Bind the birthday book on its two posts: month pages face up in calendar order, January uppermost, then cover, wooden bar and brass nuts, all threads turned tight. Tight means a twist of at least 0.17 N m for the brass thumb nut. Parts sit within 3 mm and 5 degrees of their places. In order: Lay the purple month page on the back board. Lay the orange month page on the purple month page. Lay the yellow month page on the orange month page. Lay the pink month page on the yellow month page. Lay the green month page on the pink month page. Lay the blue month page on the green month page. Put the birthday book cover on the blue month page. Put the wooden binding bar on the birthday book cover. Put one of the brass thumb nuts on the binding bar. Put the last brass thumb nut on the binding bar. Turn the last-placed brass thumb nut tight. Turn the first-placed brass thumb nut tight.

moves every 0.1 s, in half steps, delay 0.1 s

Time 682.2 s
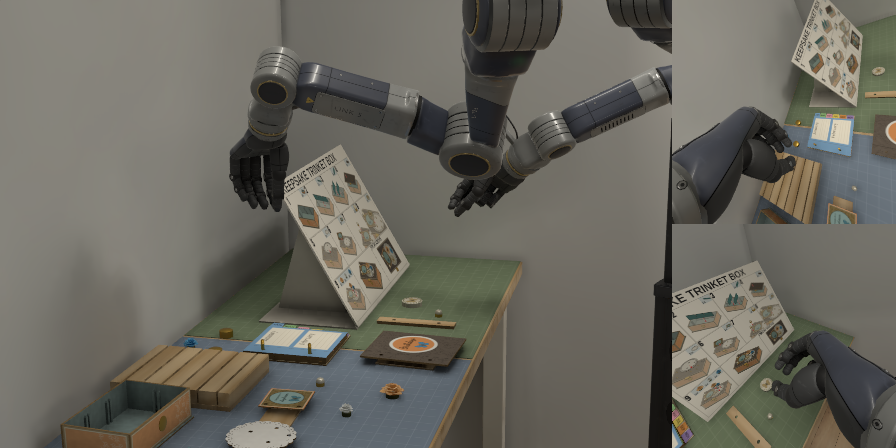C514 R551619759436577496494500600015t516532624i524562625m507562625r490540566l479539560e658553732 L469596680507600503540500408013t515467624i521439625m504440625r487438622l473437609e544570655

hold
hold
hold
L502498496
L497498494499500502500
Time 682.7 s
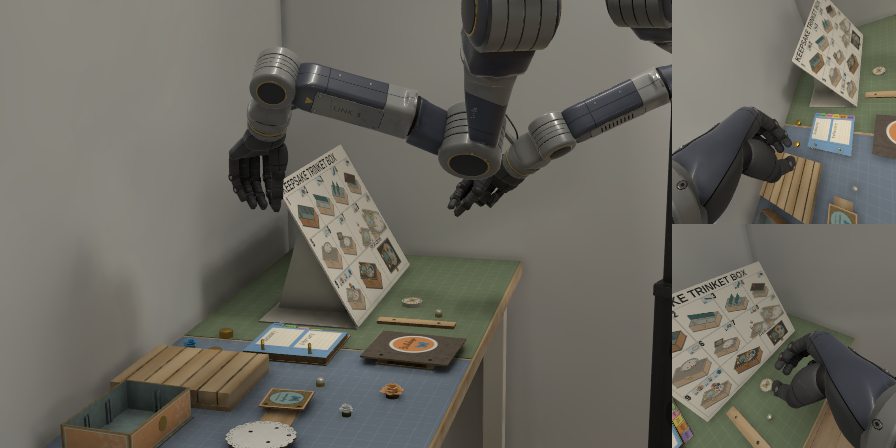C514 R551619759436577496495501600015t516532624i524562625m507562625r490540566l479539560e658553732 L469596680507600503540500408013t515467624i521439625m504440625r487438622l473437609e544570655

L488498489497502505500e493508492
L482498484497502510500e489516483
L475498478495502513500e487522477
L472496476493502517500e484526471
L469498473492504520500e481530463
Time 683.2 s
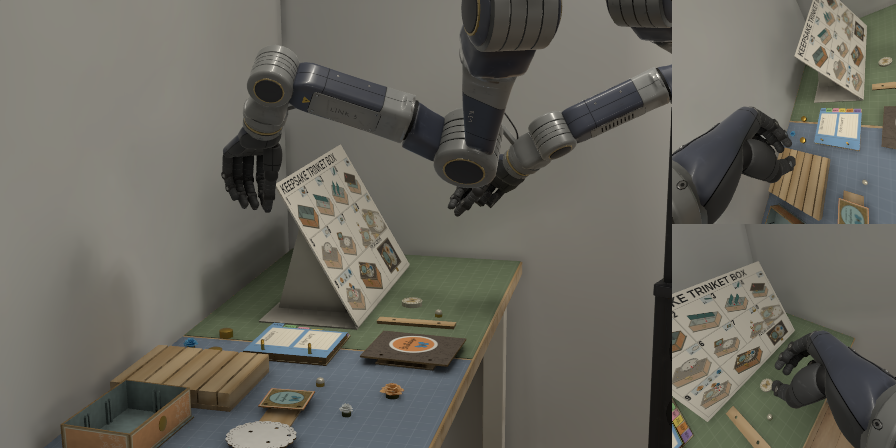C514 R551620759436577496495501600015t516532624i524562625m507562625r490540566l479539560e658553732 L464596676498600499538500408013t515467624i521439625m504440625r487438622l473437609e541574650

L470500471489506521500e480534456
L473504470489508521500e479536449
L477510470487510520500e482538443
L485516472485514519500e486538436
L495526475486516518500e491536430
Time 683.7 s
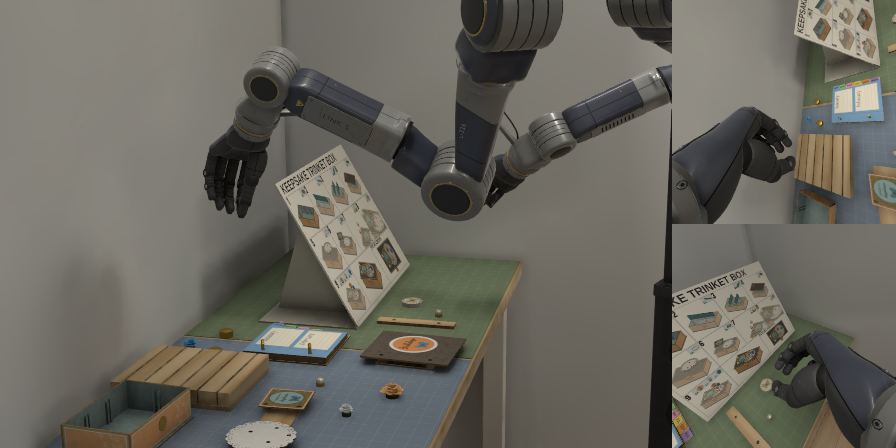C514 R551620759436577496495501600015t516532624i524562625m507562625r490540566l479539560e658553732 L456597669478597489532496405013t515467624i521439625m504440625r487438622l473437609e536584635

L507538479485518515500e500534426
L524548481486520510500e507532422
L538558484488522505500e514528422
L552566487489524499500e522522423
L568572490491526495500e530516425
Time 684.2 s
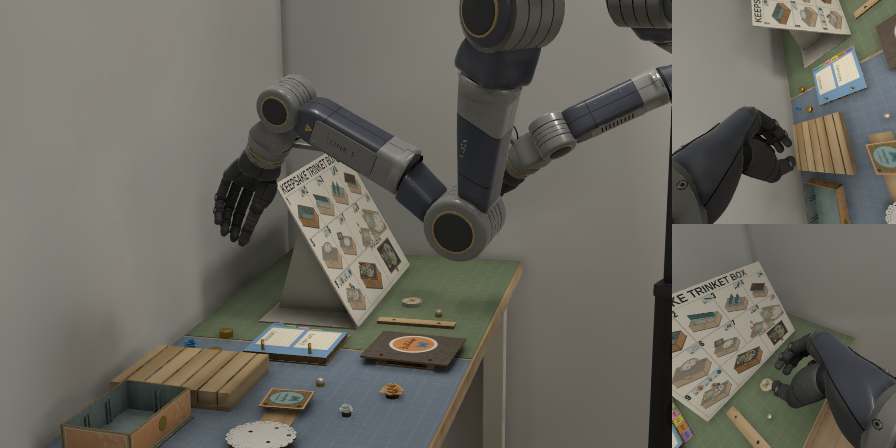C514 R551619759436577496495501600015t516532624i524562625m507562625r490540566l479539560e658553732 L461610664466592481514485402013t515467624i521439625m504440625r487438622l473437609e539593614

L585576493494526490500e537512429
L601578496497524485500e542508436
L613572500499522481500e548504444
L620564504502522479500
L624554508505520478500
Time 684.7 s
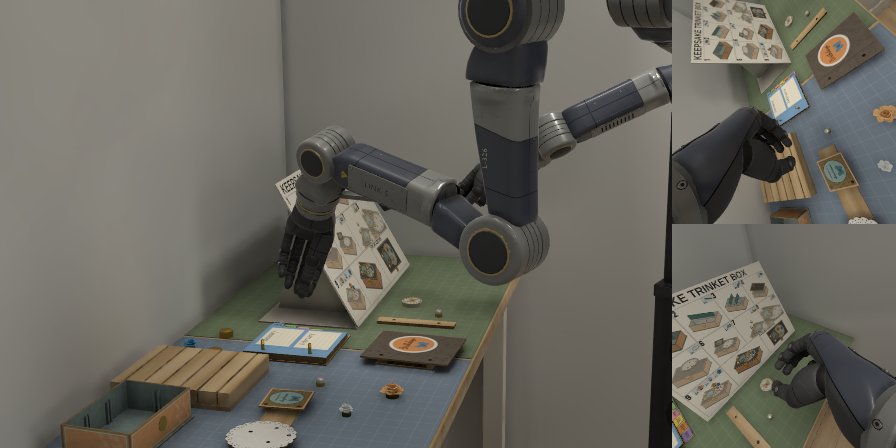C514 R551619759436577496495501600015t516532624i524562625m507562625r490540566l479539560e658553732 L488630663474595485489481402013t515467624i521439625m504440625r487438622l473437609e552595596

R501498498 L627544512508518477500e552492466
L625532516510514476500e553490476
L620520517510512476500e550490483
L610510519510512476500e541490486
L596504519511508479500e537490490
